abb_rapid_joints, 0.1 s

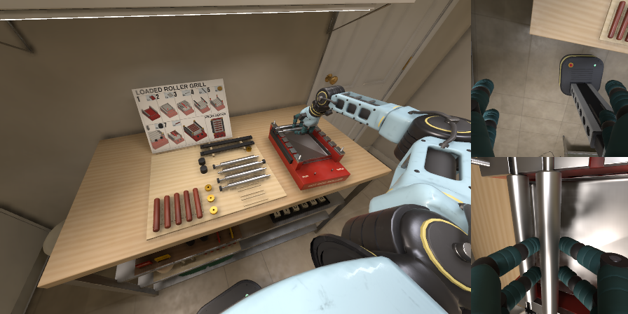R joints 105 80 -114 71 -86 57 5, 528 -605 111, 41 -10 -90, -87 24 -43, 16, tips 19 -16 130, 19 16 130, -19 16 131, -19 -16 131. L joints 6 126 23 105 134 -104 116, 349 338 388, 0 0 -100, 0 -100 0, 112, tips 19 66 131, 19 -66 131, -19 -66 131, -19 66 131. Torso joints 716. Base. Head -28 46. Camera 124 -40 558, 61 -33 -72, -48 -88 0
T_ROB_R: MoveAbsJ [104.6,80.2,-113.8,70.9,-86.1,56.7,5.3], vmax, fine, tool0;
T_ROB_R: g_MoveTo 16.1;
T_ROB_R: Set_thumb [18.6,-16.0,130.0];
T_ROB_R: Set_index [18.6,16.3,130.5];
T_ROB_R: Set_middle [-18.6,16.3,130.9];
T_ROB_R: Set_ring [-18.6,-16.1,130.6];
T_ROB_L: MoveAbsJ [6.2,126.3,22.6,105.3,134.0,-103.7,116.4], vmax, fine, tool0;
T_ROB_L: g_MoveTo 111.7;
T_ROB_L: Set_thumb [18.6,66.1,131.1];
T_ROB_L: Set_index [18.6,-66.1,131.0];
T_ROB_L: Set_middle [-18.6,-66.1,131.0];
T_ROB_L: Set_ring [-18.6,66.1,131.0];
Set_torso [716.3];
Set_base [0.0,0.0,0.0];
Set_head [-28.4,45.8];

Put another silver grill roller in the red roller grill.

T_ROB_R: MoveAbsJ [103.8,80.2,-114.1,70.9,-85.9,55.5,5.3], vmax, fine, tool0;
T_ROB_R: g_MoveTo 1.2;
T_ROB_R: Set_thumb [18.6,-7.0,126.6];
T_ROB_R: Set_index [18.6,1.3,124.4];
T_ROB_R: Set_middle [-18.6,0.3,124.6];
T_ROB_R: Set_ring [-18.6,0.0,124.1];
